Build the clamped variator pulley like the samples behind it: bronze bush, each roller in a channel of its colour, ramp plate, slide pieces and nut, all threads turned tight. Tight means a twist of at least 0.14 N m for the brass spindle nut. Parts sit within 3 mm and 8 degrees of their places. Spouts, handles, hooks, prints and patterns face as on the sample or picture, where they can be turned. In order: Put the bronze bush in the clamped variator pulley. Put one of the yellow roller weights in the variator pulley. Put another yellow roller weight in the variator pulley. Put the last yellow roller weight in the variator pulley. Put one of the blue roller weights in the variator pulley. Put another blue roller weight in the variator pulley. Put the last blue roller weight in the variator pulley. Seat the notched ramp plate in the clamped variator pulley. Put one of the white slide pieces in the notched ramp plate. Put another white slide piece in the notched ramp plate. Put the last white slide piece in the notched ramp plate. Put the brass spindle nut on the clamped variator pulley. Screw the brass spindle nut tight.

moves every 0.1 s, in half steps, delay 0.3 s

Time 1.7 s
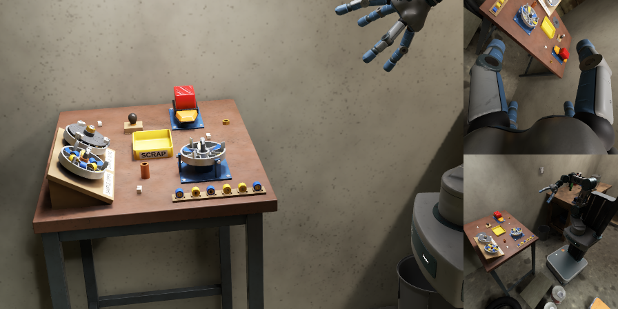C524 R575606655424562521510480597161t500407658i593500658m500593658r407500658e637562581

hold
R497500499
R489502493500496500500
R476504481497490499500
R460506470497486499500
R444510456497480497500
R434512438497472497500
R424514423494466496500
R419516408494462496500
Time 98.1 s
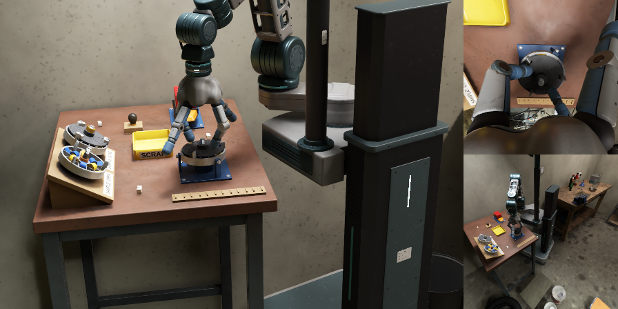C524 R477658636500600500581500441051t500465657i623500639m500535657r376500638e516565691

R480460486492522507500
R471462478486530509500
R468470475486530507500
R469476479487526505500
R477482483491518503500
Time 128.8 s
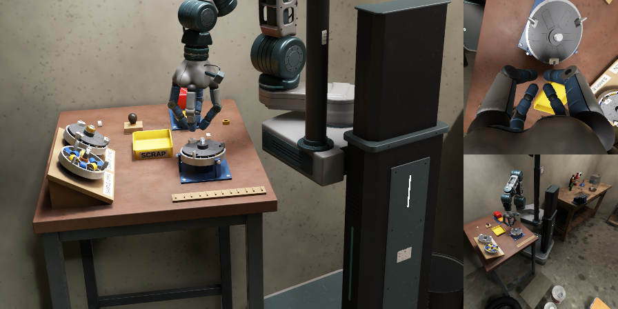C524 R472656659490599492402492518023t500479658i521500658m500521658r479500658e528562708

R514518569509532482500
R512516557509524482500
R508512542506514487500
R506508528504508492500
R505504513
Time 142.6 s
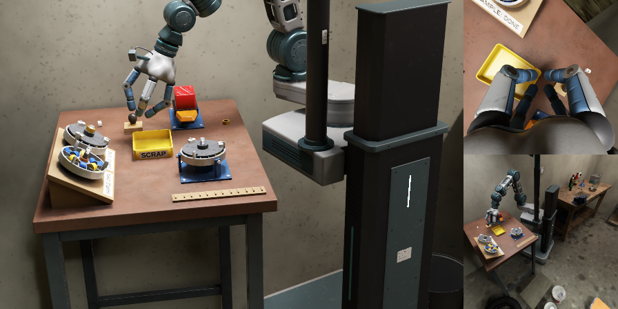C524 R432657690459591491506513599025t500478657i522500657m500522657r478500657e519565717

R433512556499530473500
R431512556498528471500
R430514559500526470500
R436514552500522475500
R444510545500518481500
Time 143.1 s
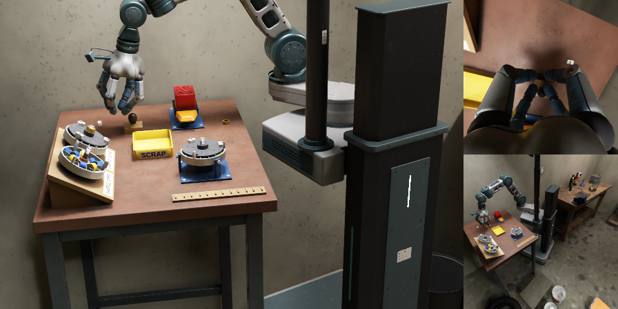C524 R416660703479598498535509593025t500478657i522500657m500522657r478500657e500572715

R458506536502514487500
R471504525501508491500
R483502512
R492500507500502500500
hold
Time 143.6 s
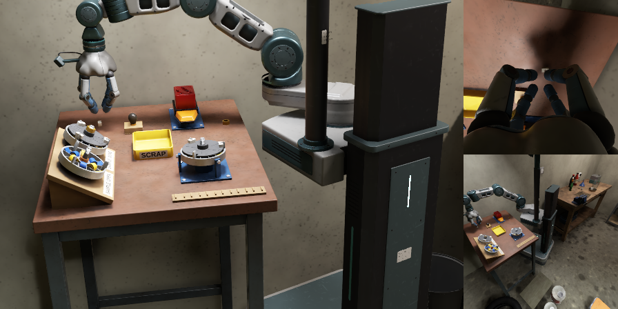C524 R402663716500600500552500585025t500478657i522500657m500522657r478500657e474592714

hold
hold
R500504500
R501510502
R501522502
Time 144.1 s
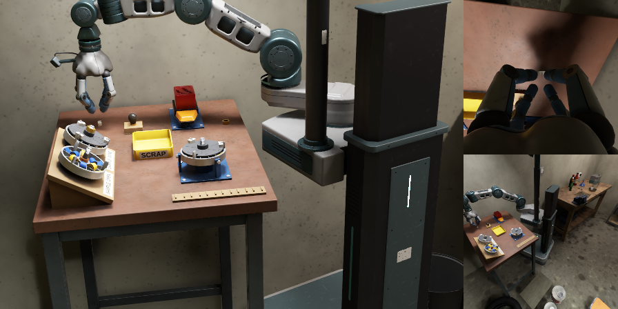C524 R401664717500600500553500585025t500478657i522500657m500522657r478500657e472594714

R501530504501500502500
R501532502
R501530502
R500528500
R500522500
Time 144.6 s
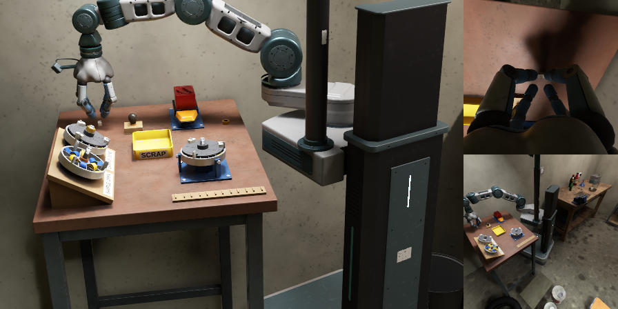C524 R401669718499600500553500585025t500478657i522500657m500522657r478500657e472594715

R500514500
R500508500
hold
hold
hold
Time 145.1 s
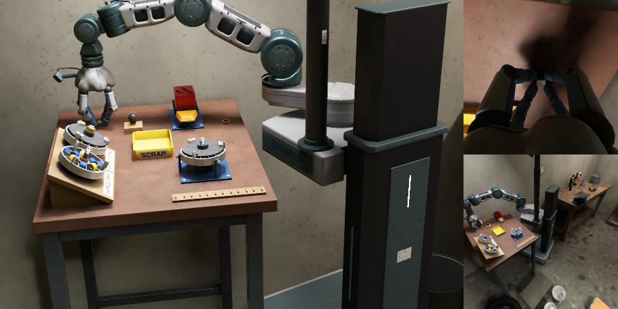C524 R401675718499600500553500585025t500478657i522500657m500522657r478500657e472596715

Rt500504500i496500500m500496500r505500500
hold
Rt500504500m500496500r505500500
Rt500504500i496500500m500496500r505500500
Rt500504500i496500500m500496500r505500500
Rt500501499i498500499m500498499r503500498
Rt500503498i494500497m500494497r506500496
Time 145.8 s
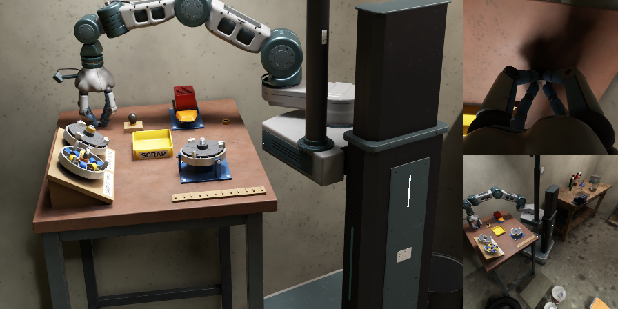C524 R401675718499600500553500585017t500483657i519500657m500518657r483500658e472596715

hold
Ri495500497
hold
hold
R500488500500498500500r504500498
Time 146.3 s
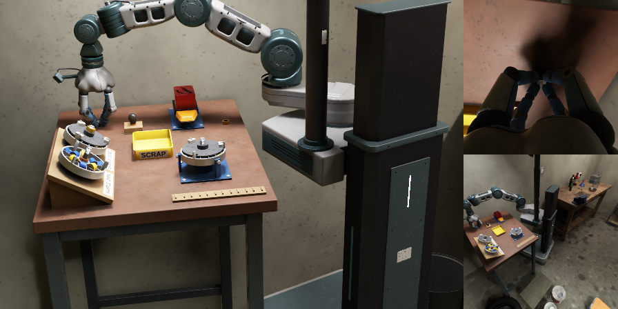C524 R401675718499600500553500585015t500483657i518500657m500517657r484500657e472596715

R503476497500496500500
R512468487500486506500
R522466473500474513500
R535466462502462516500
R541470454503452520500
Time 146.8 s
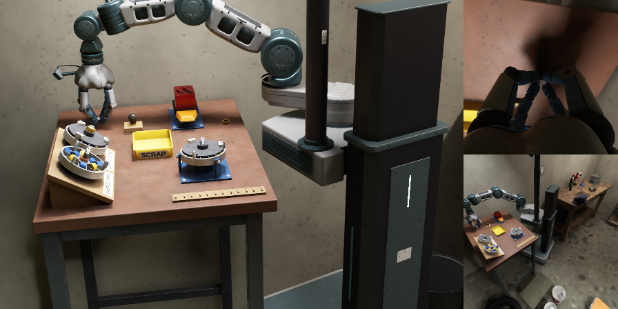C524 R401672717499600500551500586015t500483657i518500657m500517657r484500657e472595715

R543476449506446523500
R544480450506444523500
R542484451508444523500
R539486454508442523500
R539486454510442522500
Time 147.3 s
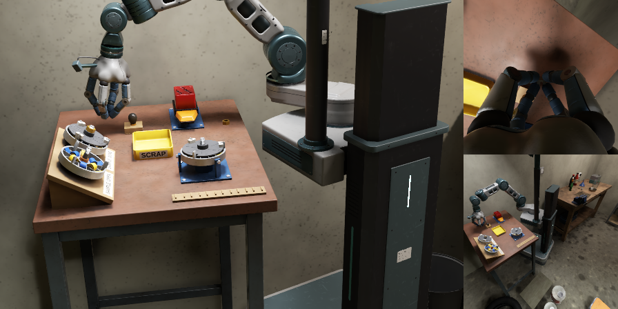C524 R411664704478598499506502600015t500483657i518500657m500517657r484500657e493576714

R540488456513442519500
R538488457515440518500
R535490456517440517500
R536490458517440517500
R536490458518440515500
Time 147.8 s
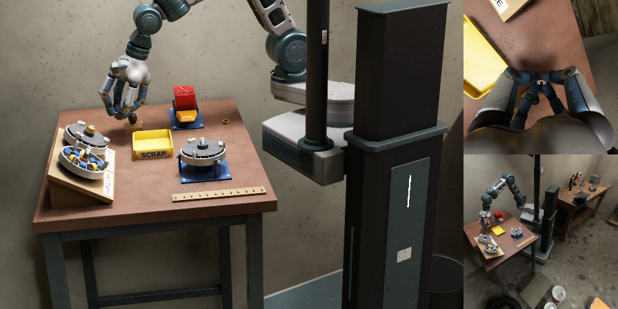C524 R421660692461592493453487588015t500483657i518500657m500517657r484500657e509569715

R534490458520440514500
R534492458522440514500
R534492458521440512500
R534492458520440510500
R534492458522440509500
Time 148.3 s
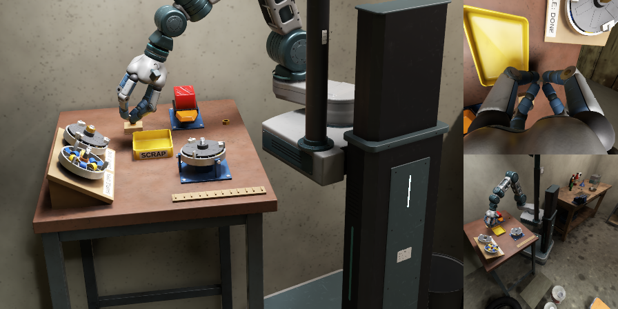C524 R430657680454588485418465545015t500483657i518500657m500517657r484500657e519566716

R533492456524440508500
R534494458524440508500
R534494458524440507500
R531492457523440505500
R531492457524440502500
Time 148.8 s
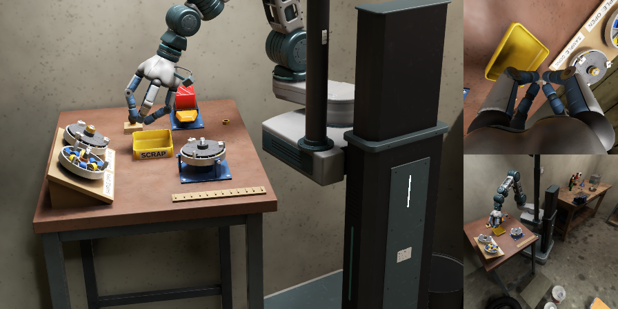C524 R440655668457587478412453487015t500483657i518500657m500517657r484500657e523565715

R533494456526440501500
R533494456523440500500
R533494454523440498500
R533496454524440496500
R536494453524440496500
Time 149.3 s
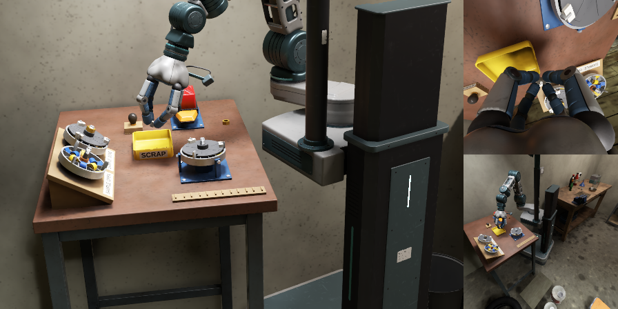C524 R448654658466591477433459438015t500483657i518500657m500517657r484500657e523564713

R536494451521440495500m501494496
R536496451521440493500
R535498449522442490500
R538498446521444488500t500503498m501495498r504500499
R540498445521448488500
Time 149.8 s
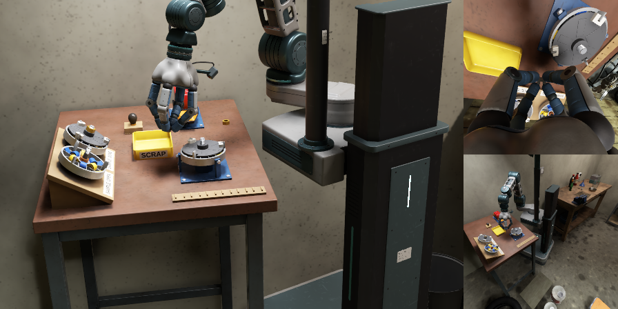C524 R459652644484597483484480403015t500483657i518500657m500517656r484500657e518565703

R538500451518454490500
R535504454516460490500
R529508462512468492500e485518459
R523510469507476495500
R515514482503486497500
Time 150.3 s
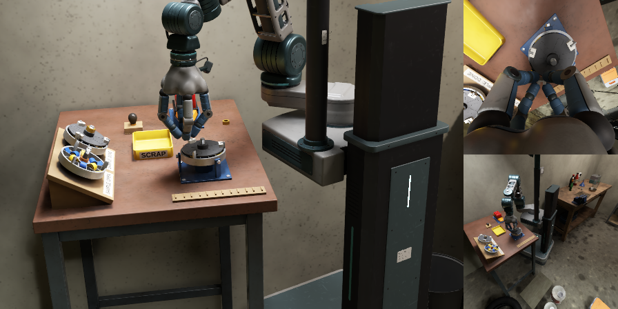C524 R469652631499600497528497404015t500483656i518500657m500518657r484500658e512568689

R508516493502494499500
R501512497
hold
hold
hold
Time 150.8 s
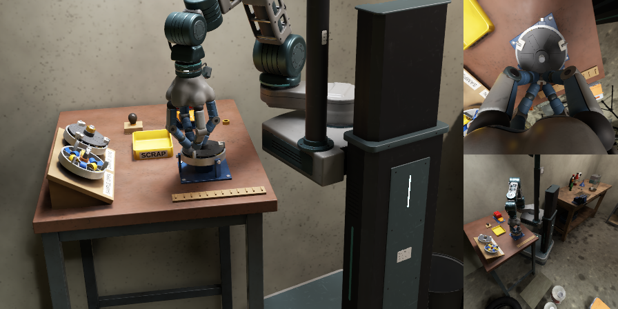C524 R473656626501600501540500408015t500483656i518500657m500518657r484500658e511571684

R501502502
R499504503498498501500
R499504503
R500504500
R500504500
R500504500
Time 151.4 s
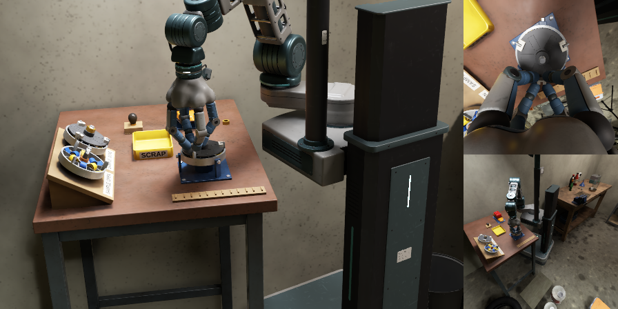C524 R473656627501600500540500409015t500483656i518500657m500518657r484500658e511571684

R500506500
R500508500m501494497r505500497
R499508498
R499506498
R500504500
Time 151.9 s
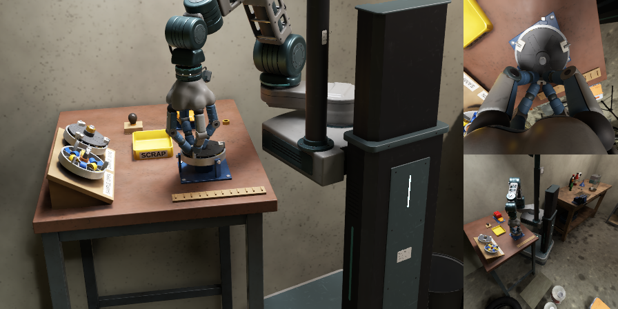C524 R473658626501600500540500409015t500483656i518500657m500517657r484500657e510571684

R500504500
hold
R500502500
hold
hold
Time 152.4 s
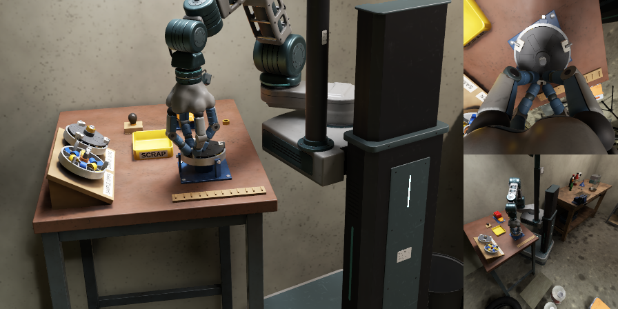C524 R473659626501600500540500409015t500483656i518500657m500517656r484500657e510571683

hold
Rt500501500i498500499m501497499r502500499
Rt500499500i499500500m500499500r499500500
R503498501t500498500i501500500m500502500r498500500
R503492501501500502500i501500500r499500500
R503488501
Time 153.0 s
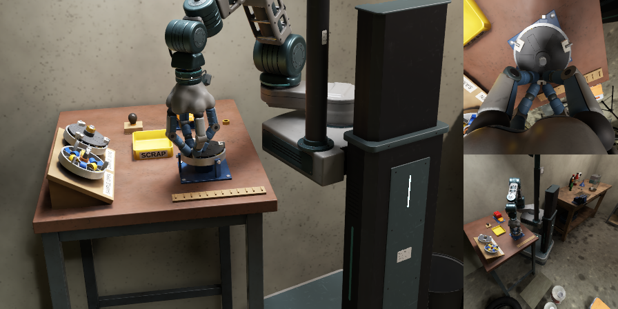C524 R473659626501600500540500409016t500483657i518500657m500518657r484500657e510571683

R502486499
R501486497r498500500
R498488494t500499500
R497492492t500499501m500501501
R497498491t500499501i501500501r498500501
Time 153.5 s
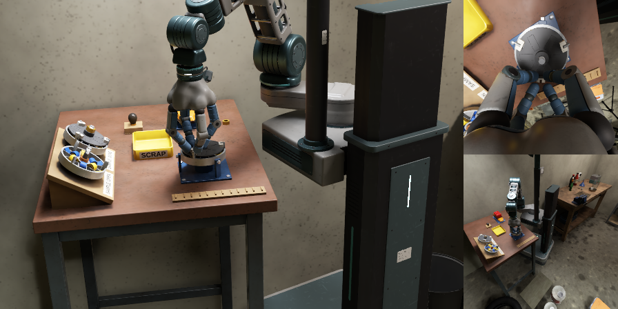C524 R473657626500600500540500409019t500481657i519500657m500519657r482500657e511570684

R497500492
Rt500499500r499500500
hold
hold
Rt500505500i494500500m500495500r505500500
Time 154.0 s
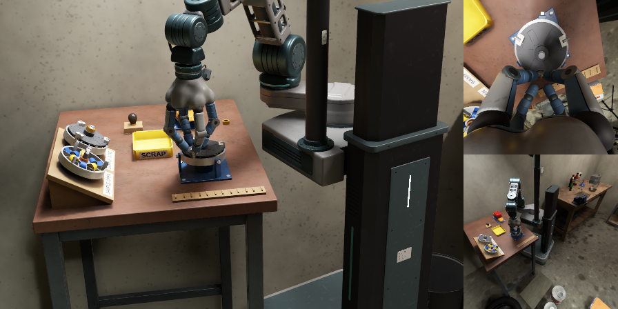C524 R472656624500600500540500409022t500480657i520500658m500520657r480500658e510571682

Rt500505500
Rt500505500i494500500m500495500r505500500
Rt500505500i494500500m500495500r505500500
R500502500t500505500i494500500m500495500r505500500
R500504500t500505500i494500500m500495500r505500500
R501506502t500505500i494500499m500494500r505500500
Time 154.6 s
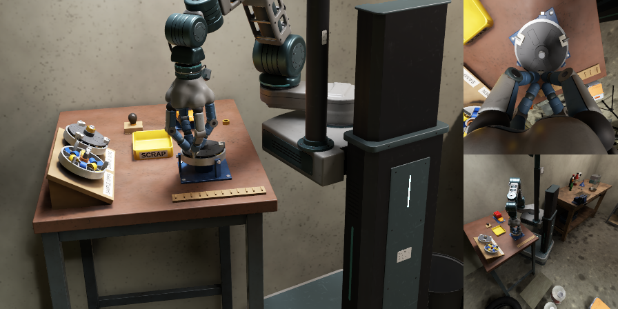C524 R472656624500600500540500409012t500485657i515500658m500515658r485500657e510571682

R501506502t500506500i494500499m500494500r506500500
R500506500t500503498m500496498r503500498
R500508500t500507496i489500495m500490495r510500495
R500510500t500508496i488500494m500489494r511500495
R500510500
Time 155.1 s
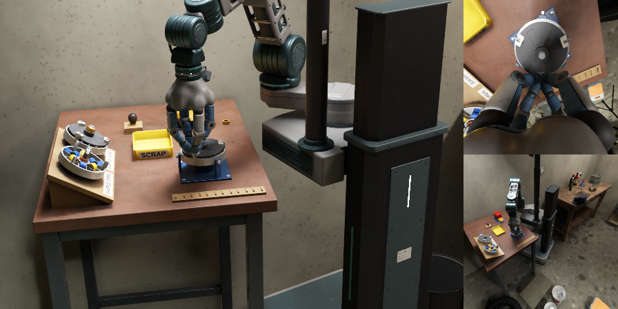C524 R472657624500600500540500409004t500489659i511500660m500512660r488500659e510571682

R501510502
R501510502
hold
hold
hold
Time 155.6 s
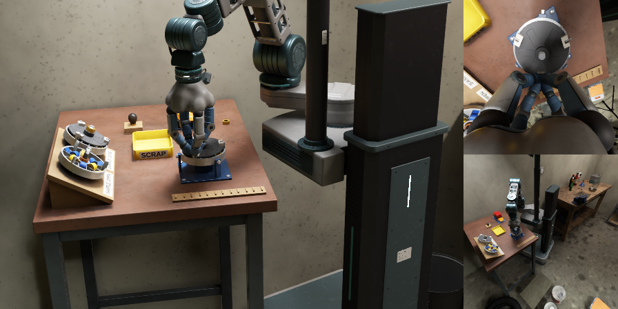C524 R472658624500600500540500409003t500490659i510500659m500511659r490500659e510571682

R500498500t500506497i492500496m500492496r507500496
R501486504498500501500t500497498i501500497m500501497r498500497
R503470516495500504500t500488498i512500498m500511498r489500498
R508460533490500508500t500488499i515500499m500514499r486500499
R514466557481500513500t500489500
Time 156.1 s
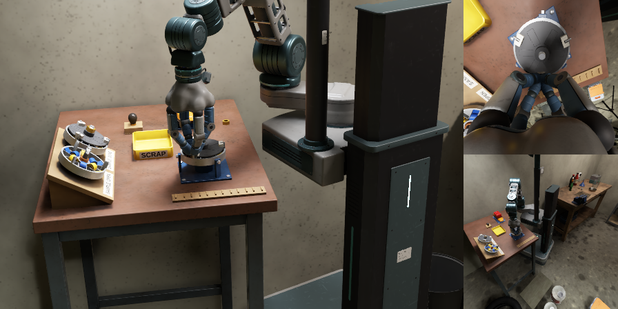C524 R472657624500600500541500409004t500489658i511500659m500512659r489500659e510571683

R517480577474502518500i507500500
R521490590474502522500
R522496592475502524500
R521500594476502523500
R520502597482502521500
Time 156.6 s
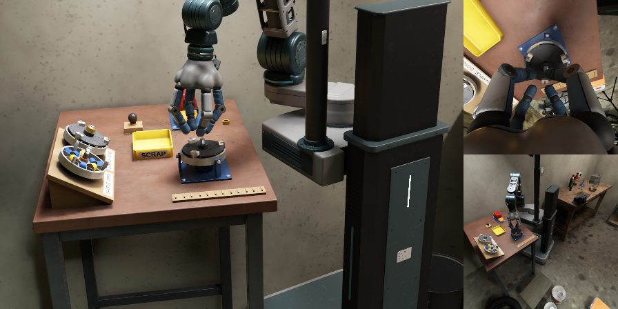C524 R475650640486597482540489409031t500475657i525500658m500525658r475500658e525564707

R522506598490504519500
R523508600499504515500
R521510601507504508500
R520512597515504501500e557500529
R516514594521506493500e544496510
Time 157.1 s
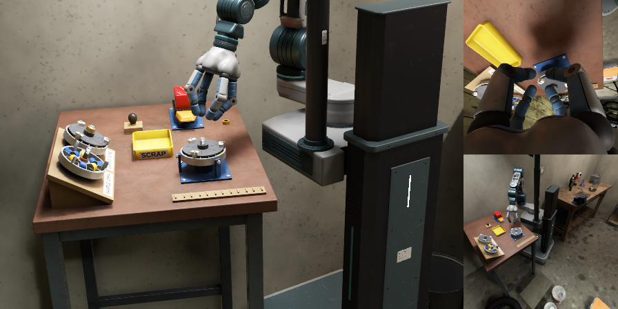C524 R480650663468590470541484410032t500475657i525500658m500526658r475500658e543563730

R518514593525506487500
R514514588525504481500
R514516586525504474500
R515518584522504471500
R514520580516502469500
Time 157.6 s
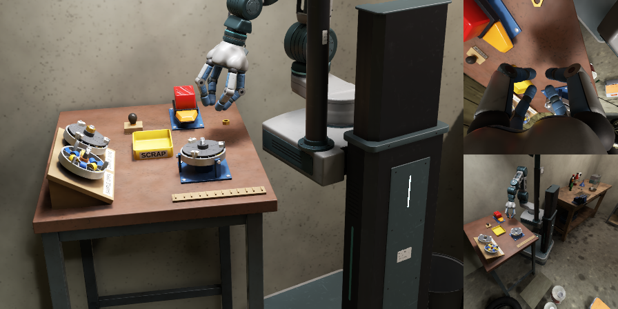C524 R485654690470594486537497407032t500475657i525500658m500526658r475500658e557563738

R510522571509502471500
R507522557505502479500
R505520538502500487500
R504516522500500494500
R501510510501500497500
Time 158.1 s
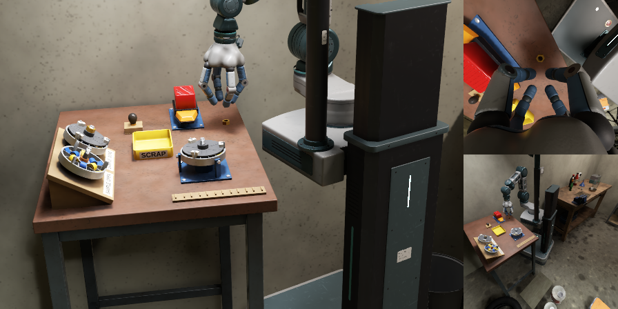C524 R490660712497600500535501406032t500475657i525500658m500526658r475500658e553562734

hold
R499500498
hold
hold
R500506500
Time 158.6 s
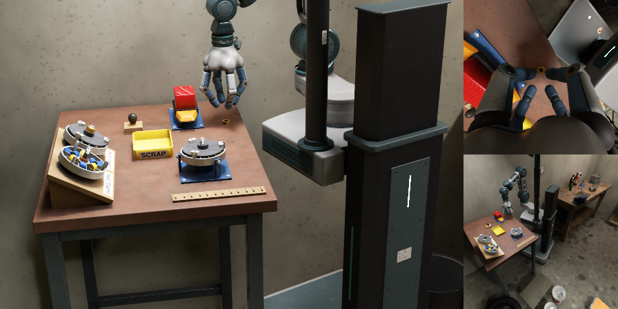C524 R490662715500600500535500406032t500475657i525500658m500526658r475500658e551563733

R501514502500502500500
R501526502
R501534502500504500500
R501540502
R501540502
R500534500
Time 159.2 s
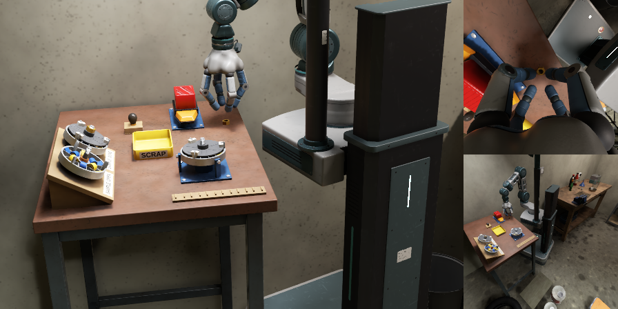C524 R490666716500600500534500406032t500475657i525500658m500526658r475500658e548563733

R500524500
R500516500
R500510500
R500506500
hold
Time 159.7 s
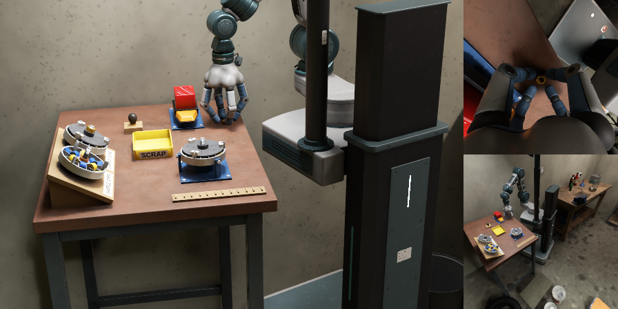C524 R490675716500600500533500406032t500475657i525500658m500526658r475500658e543563731

hold
Rt500504500i495500500m500495500r505500500
hold
R501508502t500504500
Rt500504500i495500500m500495500r505500500
Rt500504500r505500500
Rt500504500i495500500m500495500
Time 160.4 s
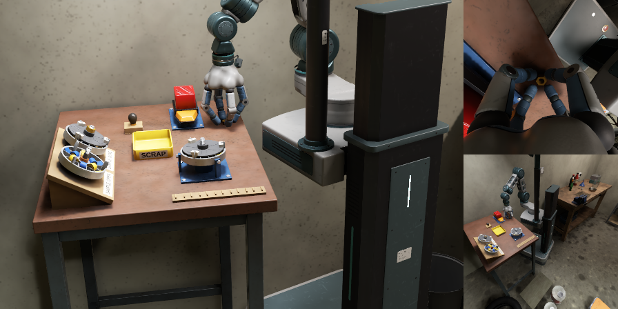C524 R490676715500600500533500406025t500478657i522500657m500522657r478500657e543563731

Rt500505500i495500500m500495500r505500500
Rt500501499i498500499m500498499r502500499
Rt500502498i495500497m500495497r505500497
hold
Ri496500498m500496498r504500498
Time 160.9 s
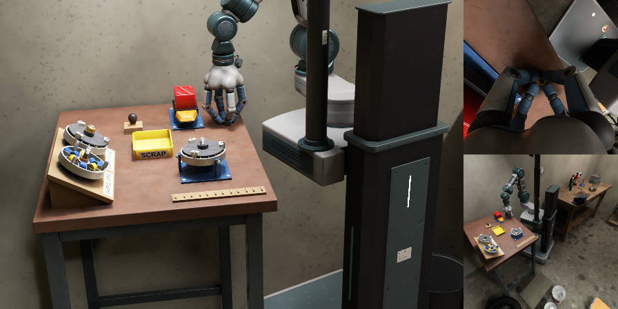C524 R490675716500600500533500406017t500482658i519500658m500518658r482500658e543563731

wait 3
R503498501
R503492501
R500488500
R500488500
hold
R500498500
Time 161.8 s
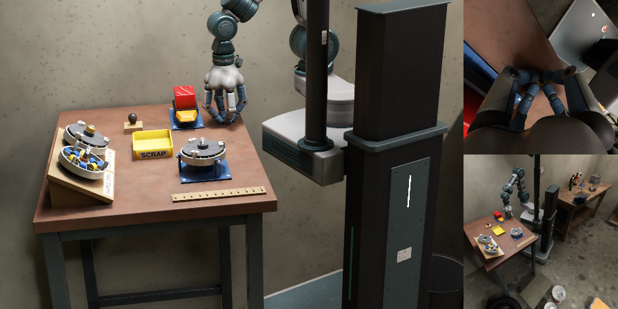C524 R490675716500600500533500406017t500482657i518500657m500518657r483500657e543563731

hold
hold
R501490496498498501500
R498482488499494503500
R496476472497488510500
R494472453495480515500
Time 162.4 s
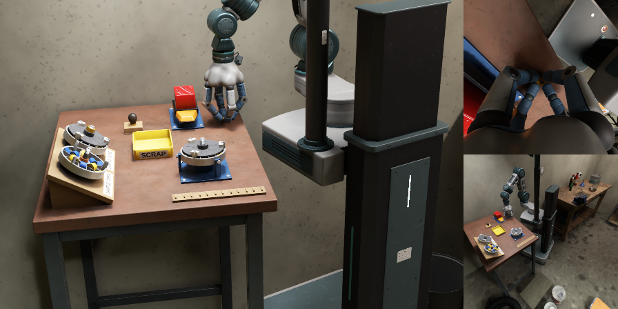C524 R490673716500600500533500406017t500482657i518500657m500518657r483500657e545563732

R492470437492472520500
R491472427492464524500
R488474424490458525500
R490474423492456524500
R490476423495454521500
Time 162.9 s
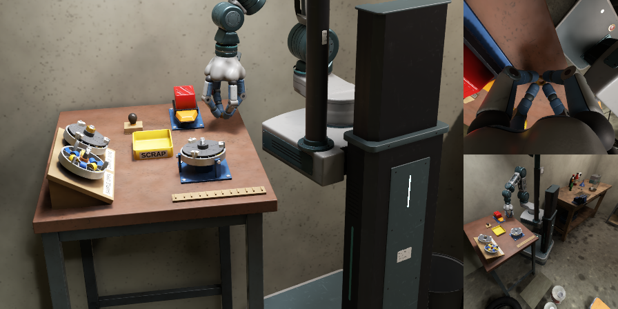C524 R488666704488599494550501413017t500482657i518500657m500518657r483500657e552562734

R487478422496452518500e493500492
R487478422499450515500e481498483
R490480423504450511500e469500479
R485480421509450507500e455500474
R485482421513450502500
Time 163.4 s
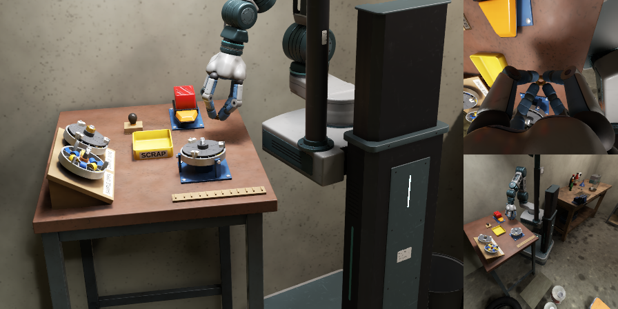C524 R485660685474595482578509438017t500482657i518500657m500518657r483500657e552563734

R486480420516452497500
R486482418519454493500
R483484417522456490500
R484486419523460488500
R486486424521466486500
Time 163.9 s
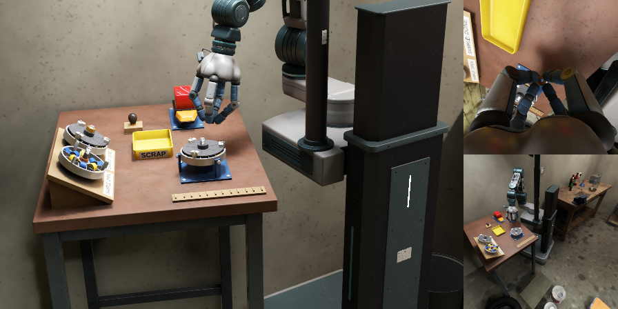C524 R482655663480596480597516481017t500482657i518500657m500518657r483500657e540563725

R489490432517472488500
R490494442514478491500
R492498454510484492500
R496506472505492496500
R498512488502496499500
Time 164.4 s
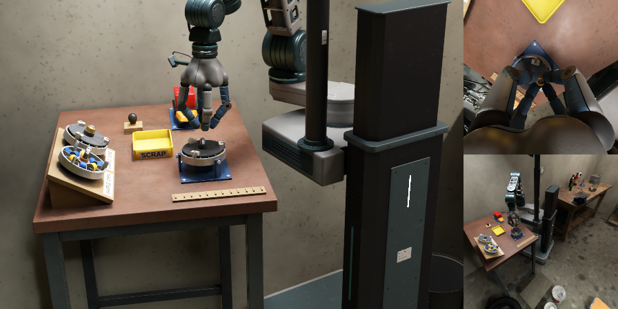C524 R478651641497600496598504520017t500482657i518500657m500518657r483500657e519567699

hold
R500502500
hold
hold
R500502500
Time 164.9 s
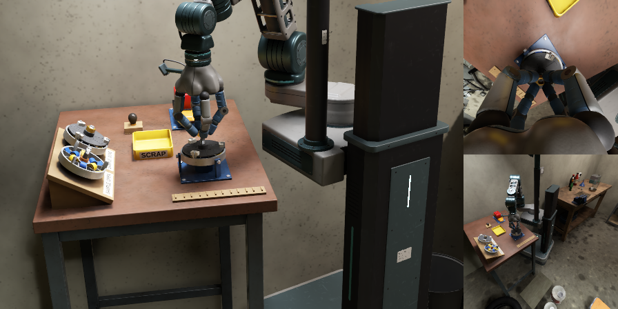C524 R477652636500600500596500527017t500482657i518500657m500518657r483500657e516568694

R500506500
R501508502502508499500
R501508502502520499500
R500506500500528500500
R500506500500532500500
R500506500500532500500
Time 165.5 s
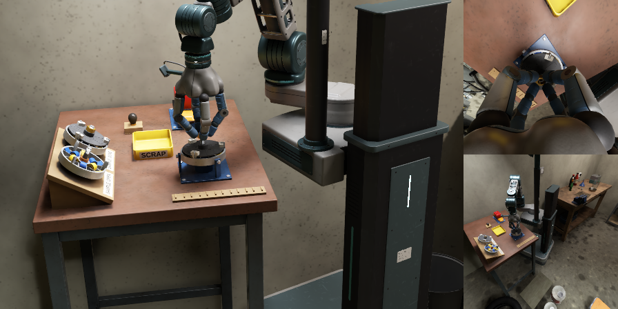C524 R477654636500600500597500522017t500482657i518500657m500518657r483500657e516569694

R500508500500532500500
R500506500500532500500
R500504500500532500500r504499498
R500504500500532500500i496499498r504499498
R500504500500532500500i496499498r504499498
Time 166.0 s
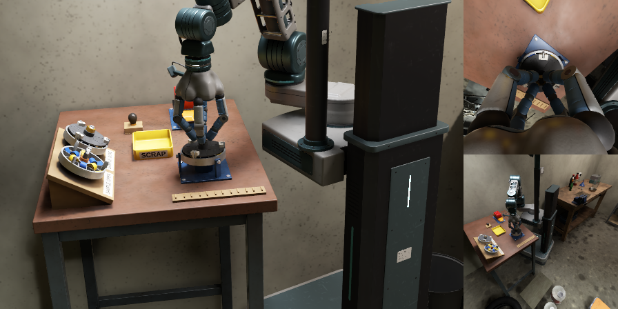C524 R477656636500600500599500490017t500482657i518500657m500518657r483500657e516569693

R500502500498524501500i496499499r504499499
hold
R500500500500502500500
hold
hold
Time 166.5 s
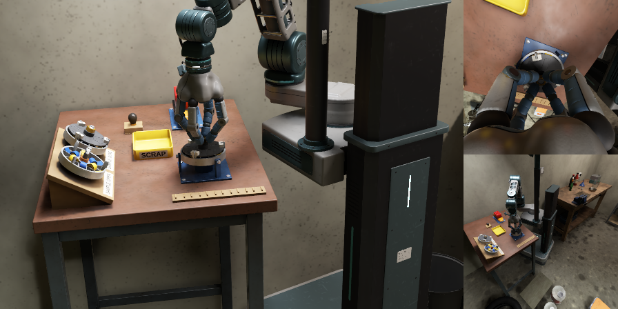C524 R477656636500600499595500467017t500482657i518500657m500518657r483500657e516569693

R498502501500516500500t500503499i494499497m500493497r506499497
R498502501500538500500i493499497r507499497
R500502500500568500500i493499497r507499497
R498502501500592500500t500503499i493499497r506499497
R498502501500604500500i493499497r506499497
